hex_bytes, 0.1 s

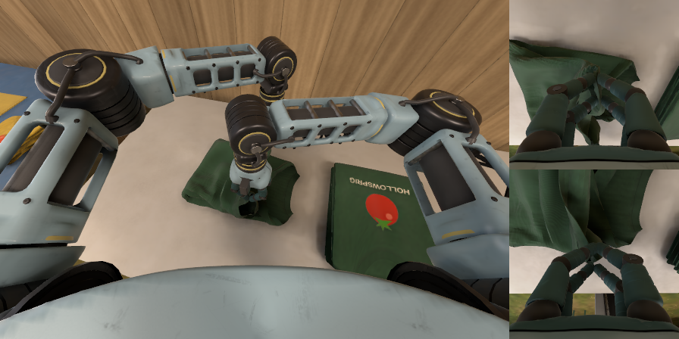R -7 397 183, 0 100 0, 97 0 -26, 0, tips 19 -1 131, 19 8 132, -19 6 133, -19 -8 133. L 41 396 366, 0 100 0, 97 0 -26, 0, tips 19 10 131, 19 -5 132, -19 1 130, -19 17 130. Base. Head 0 58. Camera 539, 0 85 53, 100 0 0

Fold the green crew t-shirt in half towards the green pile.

7FC856867800800800FFF8008008008008008008008008008008008007F7858862800800800FFF800800800800800800800800800800800800800800800800800
